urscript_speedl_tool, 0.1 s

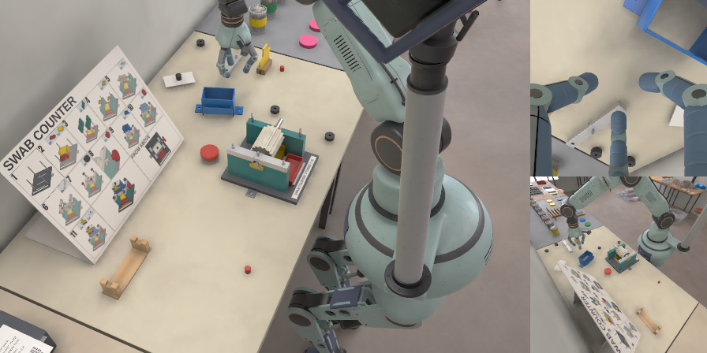R -68 929 1175, 1 100 -1, -99 1 13, 47, tips 0 -31 147, 27 16 146, -27 15 146. Base. Camera 1013, 2 77 64, 100 -2 0

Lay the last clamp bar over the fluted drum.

speedl(in_tool([-0.200, 0.101, 0.054, -0.01, 0.01, 0.62]), a=5)
rq_move(172)
set_thumb([0.000, 0.000, 0.000])
set_index([0.000, 0.000, 0.000])
set_middle([0.000, 0.000, 0.000])
set_base([0.000, 0.000, 0.00])
